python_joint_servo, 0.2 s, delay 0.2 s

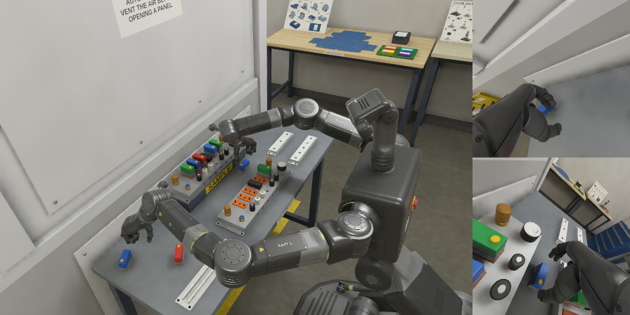R joints 110 1 -112 49 89 -110 136, 605 -117 77, 1 0 -100, -9 -100 0, 71, tips 15 4 124, 24 89 125, 6 90 126, -10 40 66, -21 39 60. L joints 98 51 -84 64 64 -69 42, 667 443 80, -1 -1 -100, -90 -43 1, 38, tips 15 -20 125, 24 -73 125, 6 -73 125, -10 -40 67, -21 -39 60. Torso joints 212. Base. Camera -56 893 970, 46 -66 -60, -84 -53 -6
right.servo_j([1.923, 0.020, -1.955, 0.864, 1.557, -1.922, 2.379])
right.gripper.move(0.071)
right.move_thumb(0.015, 0.004, 0.124)
right.move_index(0.024, 0.089, 0.125)
right.move_middle(0.006, 0.090, 0.126)
right.move_ring(-0.010, 0.040, 0.066)
right.move_little(-0.021, 0.039, 0.060)
left.servo_j([1.715, 0.882, -1.459, 1.121, 1.120, -1.200, 0.732])
left.gripper.move(0.038)
left.move_thumb(0.015, -0.020, 0.125)
left.move_index(0.024, -0.073, 0.125)
left.move_middle(0.006, -0.073, 0.125)
left.move_ring(-0.010, -0.040, 0.067)
left.move_little(-0.021, -0.039, 0.060)
torso.move(0.212)
base.move(0.000, 0.000, 0.000)

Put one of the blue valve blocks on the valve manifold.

right.servo_j([1.924, 0.022, -1.955, 0.867, 1.557, -1.922, 2.380])
right.move_middle(0.006, 0.089, 0.126)
left.servo_j([1.705, 0.788, -1.427, 0.750, 1.185, -1.099, 0.478])
left.move_middle(0.006, -0.074, 0.125)
left.move_little(-0.021, -0.038, 0.060)
